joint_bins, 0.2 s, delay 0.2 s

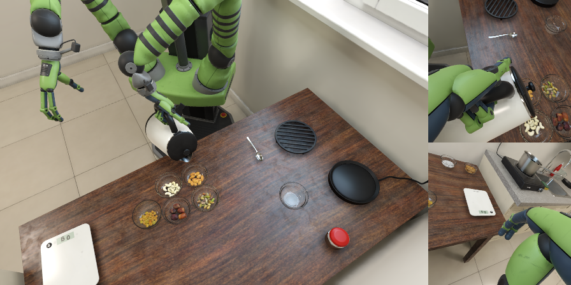R joints -50 1 -30 115 -44 42 42, 539 -182 304, 0 0 -100, 100 0 0, 118, tips 15 -28 141, 23 110 144, 6 110 144. L joints -23 18 11 117 135 -73 26, 525 134 213, 62 0 -78, 61 -63 48, 0, tips 73 -112 92, 22 -36 59, 5 -37 56. Torso joints 352. Camera 971 483 915, -53 -18 -83, -27 96 -4

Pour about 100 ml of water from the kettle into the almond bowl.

128 128 128 128 128 128 128 255 128 128 128 128 128 128 128 128 128 131 128 128 126 131 130 121 0 128 128 128 128 128 128 128 128 128 128
